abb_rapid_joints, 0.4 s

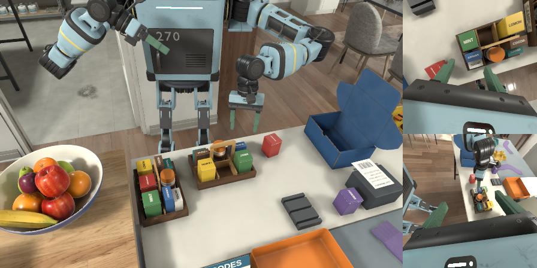R joints 72 35 -35 129 -86 78 -29, 351 -43 394, 8 81 -58, 91 18 38, 110. L joints 86 51 -82 116 -115 83 49, 462 228 161, 27 -1 -96, -26 -96 -6, 68. Torso joints 500. Base. Camera 1174 62 786, -73 2 -68, 1 100 1
T_ROB_R: MoveAbsJ [72.5,35.5,-35.4,128.9,-86.1,78.2,-28.9], vmax, fine, tool0;
T_ROB_R: g_MoveTo 110.0;
T_ROB_L: MoveAbsJ [86.3,51.3,-82.2,116.0,-114.7,82.8,49.3], vmax, fine, tool0;
T_ROB_L: g_MoveTo 67.9;
Set_torso [500.3];
Set_base [0.0,0.0,0.0];

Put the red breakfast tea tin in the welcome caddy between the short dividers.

T_ROB_L: MoveAbsJ [86.0,60.8,-81.5,116.1,-107.4,77.5,22.8], vmax, fine, tool0;
T_ROB_L: g_MoveTo 77.8;
Set_base [0.1,-0.1,0.0];
